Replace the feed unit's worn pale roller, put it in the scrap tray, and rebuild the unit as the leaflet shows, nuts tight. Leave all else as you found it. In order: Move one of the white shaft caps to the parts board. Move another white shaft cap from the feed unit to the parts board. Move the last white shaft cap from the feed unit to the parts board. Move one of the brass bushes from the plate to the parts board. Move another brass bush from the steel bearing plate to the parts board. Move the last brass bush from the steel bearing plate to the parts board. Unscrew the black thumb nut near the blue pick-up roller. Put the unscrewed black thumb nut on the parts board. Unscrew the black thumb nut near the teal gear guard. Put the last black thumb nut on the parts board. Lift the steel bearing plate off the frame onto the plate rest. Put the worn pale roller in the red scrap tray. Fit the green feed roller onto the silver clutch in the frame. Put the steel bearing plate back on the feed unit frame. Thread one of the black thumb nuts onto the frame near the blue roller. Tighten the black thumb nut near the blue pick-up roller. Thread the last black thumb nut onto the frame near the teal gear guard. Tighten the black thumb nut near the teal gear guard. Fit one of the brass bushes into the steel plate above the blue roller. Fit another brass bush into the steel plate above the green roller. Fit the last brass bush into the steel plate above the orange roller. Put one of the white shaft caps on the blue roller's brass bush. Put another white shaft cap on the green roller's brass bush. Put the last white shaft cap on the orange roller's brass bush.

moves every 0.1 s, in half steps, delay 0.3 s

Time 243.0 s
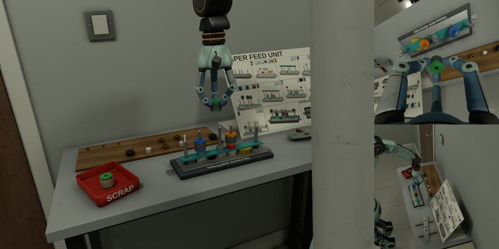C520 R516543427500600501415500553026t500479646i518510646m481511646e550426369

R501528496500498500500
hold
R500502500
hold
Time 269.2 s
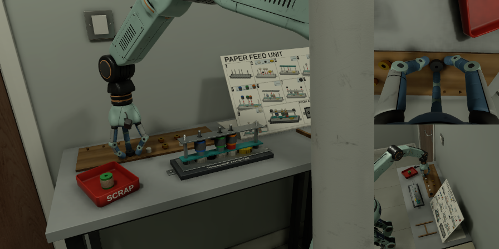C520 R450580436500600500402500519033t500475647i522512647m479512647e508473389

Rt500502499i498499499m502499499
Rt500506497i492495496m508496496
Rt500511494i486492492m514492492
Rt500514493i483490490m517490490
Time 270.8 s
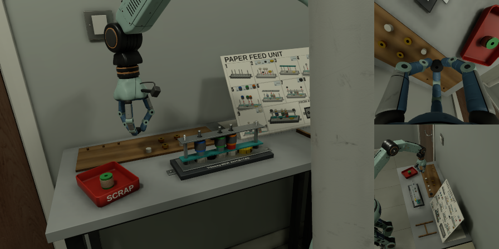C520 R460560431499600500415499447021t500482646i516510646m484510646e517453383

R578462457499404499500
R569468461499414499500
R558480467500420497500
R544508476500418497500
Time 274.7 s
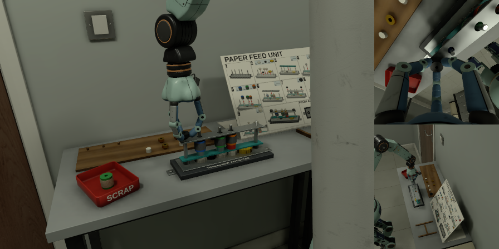C520 R493559414500600499556500417021t500481646i516509646m484509646e535433373

R500502500500610500500
R499502501500610500500
R499500501500610500500
R500500500500610500500
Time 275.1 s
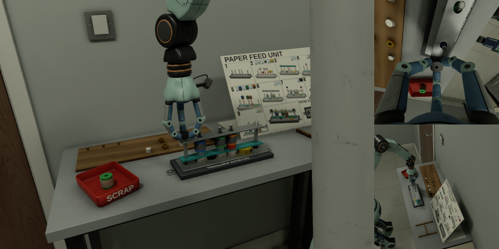C520 R493559414500600500503500400021t500481646i517509646m484509646e535433373

R499502499500612500500
R499502499500612500500
R499500501500610500500
R499500501500610500500
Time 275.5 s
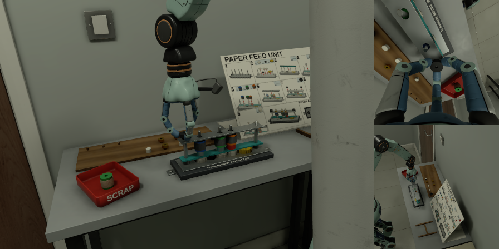C520 R493559414500600500428500431021t500481646i517509646m484509646e535433373

R500502500500610500500i483493491m514490492
R500502500501610501500
R500500500501612501500
R499500499500610500500
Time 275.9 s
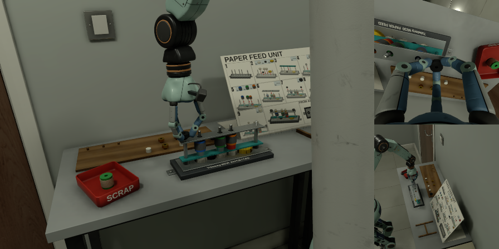C520 R493559414500600500400500507021t500481647i517508646m484509646e535433373

R499502501500610500500
R499502501501610501500
R500500500501612501500t500513494i485491492m516491492
R500502500499612501500
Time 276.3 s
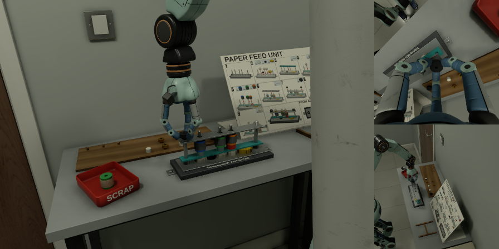C520 R493559414500600500438500579021t500481647i516509646m483508646e535433373

R500502500500610500500
R500500500501610501500
R499502499501610501500
R499502501500612500500
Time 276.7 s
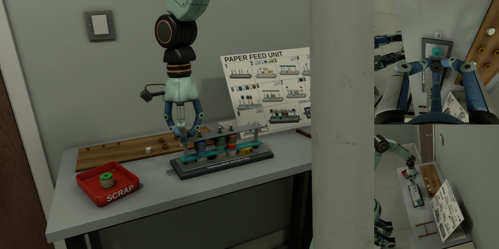C520 R493560414500600499517501599021t500481646i516509646m483509646e535433373

R499502501500610500500
R500502500500610500500
R500502500500610500500
R499502499500610500500
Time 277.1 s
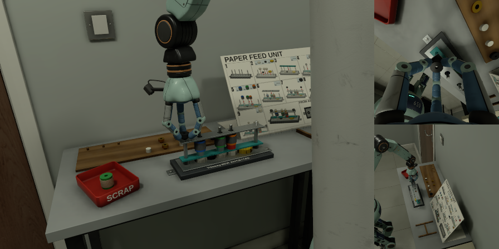C520 R493560414500600500585500553021t500482646i516509646m483509646e535433373

R499502499500608500500
R500502500501582499500
R499502501501538499500
hold
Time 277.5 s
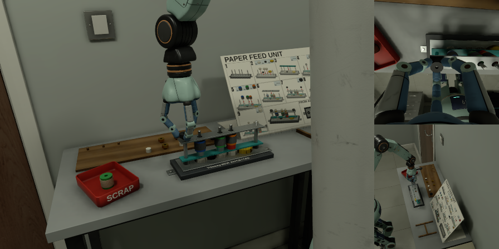C520 R493560414500600500596500473021t500482646i517509646m484509646e535433373

hold
R499500499500496500500t500509496i489494494m511493494
R499500499500490500500t500503499i497498499m503498499
R499500499500482500500t500499500i501500500m499501500
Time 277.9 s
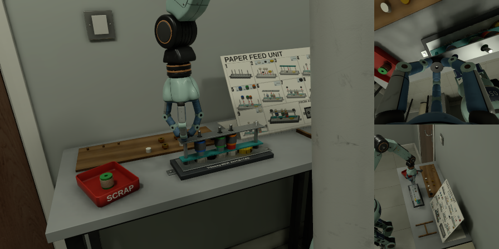C520 R493560414500600500586500448021t500482646i516509646m484509646e535433373

R499500499500468500500t500496500i503501500m497502500
R500500500500434500500t500495500i503501500m496502500
R500500500500402500500
R500500500500388500500m498501500
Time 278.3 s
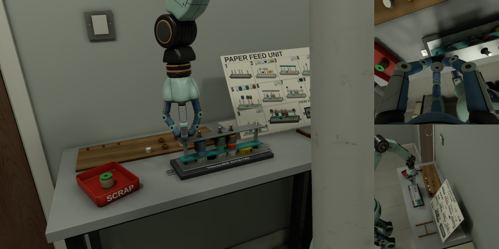C520 R493559414500600500590500457025t500480646i518511647m482510646e535433373

R500500500500384500500i501501500
R500500500500384500500t500499500
R500500500499386499500
R500500500499386499500m499501500
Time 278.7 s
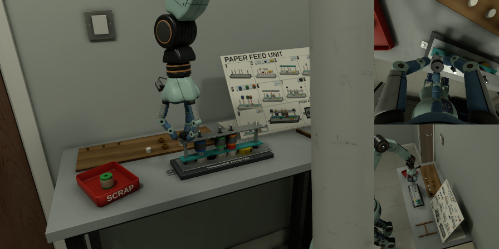C520 R493560413500600500596500528032t500476646i521512647m479512646e535433373

R500500500500384500500
R500500500500384500500
R500500500499384499500
R500500500499384499500
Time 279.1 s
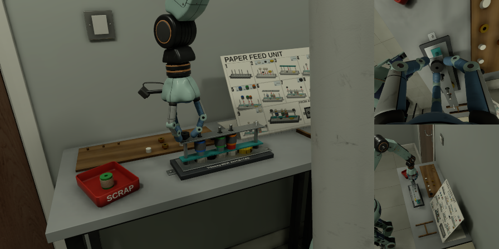C520 R493560413500600500540500592033t500475646i521512647m479512646e535433373

R500500500499384501500
R501500501499386501500
R501500501500384500500
R500500500501384499500
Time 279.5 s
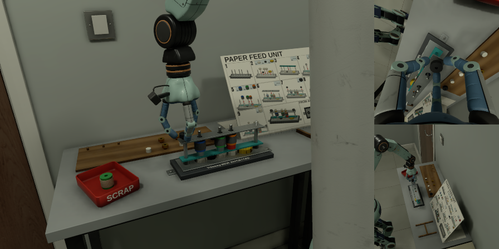C520 R493560413500600500455500589034t500475646i521512647m478513646e535433373

R499500499500384500500
R499500499499384499500
R500500500500384500500
R500500500500384500500
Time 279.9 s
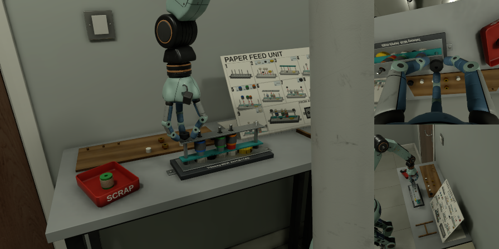C520 R493559413500600500401500512034t500475646i521512647m478513646e535433373

R500500500500384500500
R500500500500384500500
R500500500500386500500
R500500500500384500500
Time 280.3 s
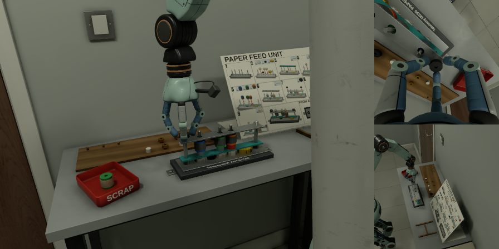C520 R493559413500600500420500439034t500475646i521512647m478513646e535433373

R500500500500384500500
R500502500500384500500
R500502500500390500500
R500500500500434500500
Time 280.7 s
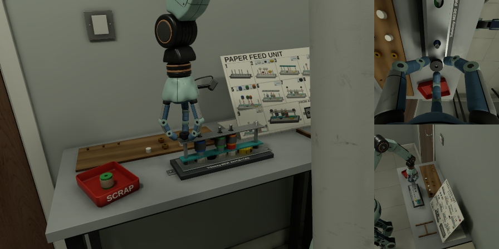C520 R493559413500600500495500400034t500475646i521512647m478513646e535433373

R500500500500478500500
hold
hold
R500500500500504500500t500505500i495497500m504498500
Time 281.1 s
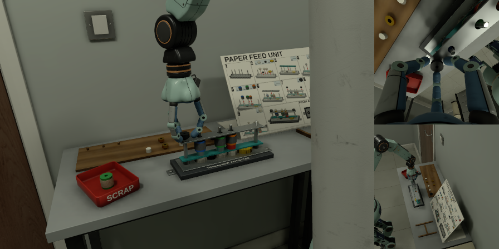C520 R493560413500600500555500416034t500475646i521512647m478513646e535433373

R501500501500506500500
R501498501500508500500t500505500m504498500
R500498500500518500500t500505500i500500499m504497500
R499500499500556500500t500499500i500500499m504497500
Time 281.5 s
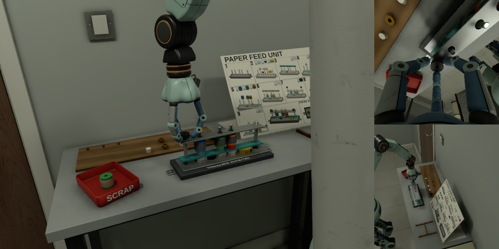C520 R493560413500600500554500416030t500478646i519511647m480512646e535433373

R499500499501596499500t500499500m504497500
R501500499501612499500t500505497i492496497m505497497
R501500501501616501500t500512495i486492494m509494494
R501502501500618500500t500517493i482490491m514491491
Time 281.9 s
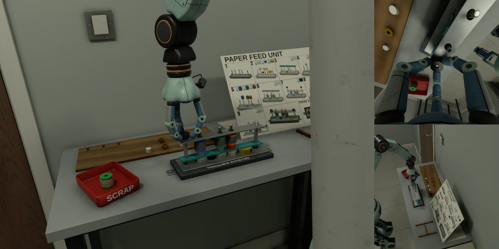C520 R493560413500600500515500401026t500479647i519511647m484510647e535433373

R500500500500618500500t500515494i484491492m514490492
R500500500500618500500
R500500500500616500500
R499500499500616500500i485490492
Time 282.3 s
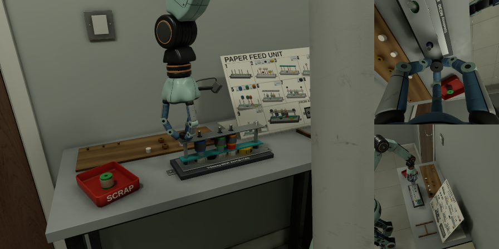C520 R493560414500600500441500419022t500481646i516510646m485510646e535433373

R499500499501618501500
R500500500501618501500
R499500499500616500500
R499500499500616500500i486491493m513489492
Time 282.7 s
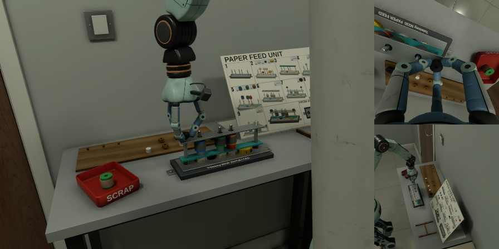C520 R493560414500600500400500494021t500481647i516509646m485510646e535433373

R499500499500618500500
R499500499501618501500
R499500499501618501500
R499500499501618501500
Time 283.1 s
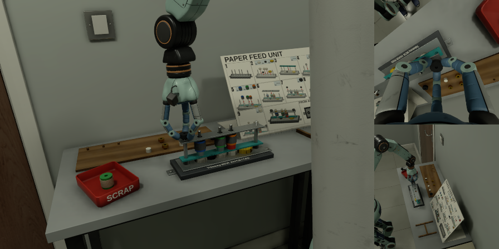C520 R493560414500600500432500573021t500481647i516509646m484510646e535433373

R499500499500616500500
R499500499500616500500
R499500499501618501500i487489492m515489491
R499500499501618501500
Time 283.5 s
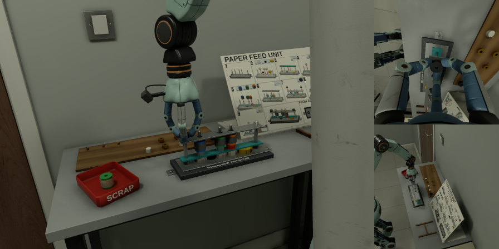C520 R493560414500600500514500599021t500481646i516510646m484510646e535433373

R499500499500618500500
R497500500500618500500
R497500500501618501500i486489492m513488491
R500500500501616501500
